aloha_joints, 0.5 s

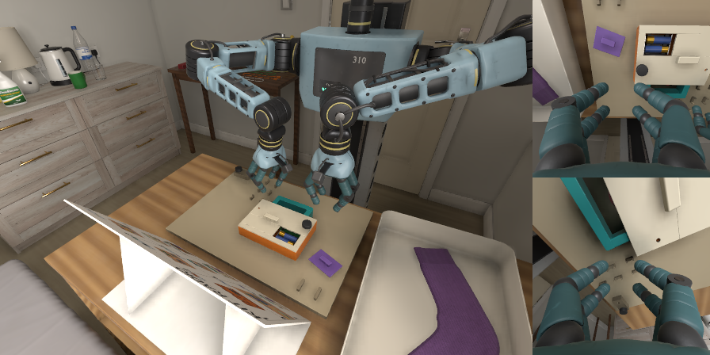R joints 98 31 -107 110 -86 85 -76, 394 -103 92, -7 -15 -99, 90 -43 0, 33, tips 19 -24 131, 19 25 131, -19 25 131, -19 -24 131. L joints 116 30 -117 104 110 -74 155, 443 97 150, -3 1 -100, 0 -100 -1, 32, tips 19 24 131, 19 -24 131, -19 -24 131, -19 24 131. Torso joints 630. Base. Camera 914 242 563, -67 -45 -59, -53 85 -4
[2.016, 0.522, -2.040, 1.815, 1.918, -1.288, 2.713, 0.29, 0.019, 0.024, 0.131, 0.019, -0.024, 0.131, -0.019, -0.024, 0.131, -0.019, 0.024, 0.131, 1.708, 0.541, -1.863, 1.928, -1.504, 1.480, -1.335, 0.30, 0.019, -0.024, 0.131, 0.019, 0.025, 0.131, -0.019, 0.025, 0.131, -0.019, -0.024, 0.131, 0.630, 0.000, 0.000, 0.000]

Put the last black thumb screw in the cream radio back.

[1.906, 0.369, -2.058, 1.734, 1.862, -1.190, 2.794, 0.29, 0.019, 0.024, 0.131, 0.019, -0.025, 0.131, -0.019, -0.025, 0.131, -0.019, 0.025, 0.131, 1.847, 1.164, -2.036, 2.376, -1.698, 1.515, -1.847, 0.30, 0.019, -0.024, 0.131, 0.019, 0.025, 0.131, -0.019, 0.024, 0.131, -0.019, -0.023, 0.131, 0.627, 0.000, 0.000, 0.000]
